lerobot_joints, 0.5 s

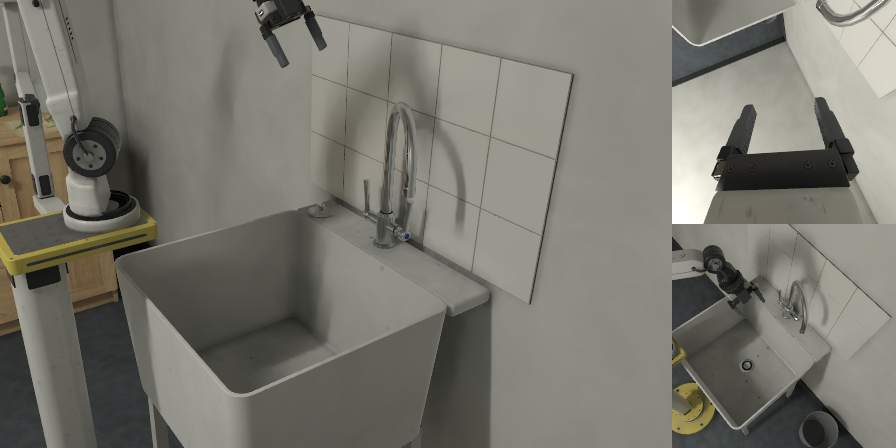R joints 26 -15 106 -22 64 -105, 412 -220 790, 23 -49 -84, 96 -3 28, 68. Camera -212 -1143 1004, 55 71 -43, 80 -60 3
{"j1.pos": 26.0, "j2.pos": -15.2, "j3.pos": 105.8, "j4.pos": -22.4, "j5.pos": 64.4, "j6.pos": -105.0, "grip.pos": 100}

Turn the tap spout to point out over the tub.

{"j1.pos": 26.6, "j2.pos": -8.8, "j3.pos": 102.2, "j4.pos": -18.7, "j5.pos": 61.9, "j6.pos": -98.9, "grip.pos": 100}
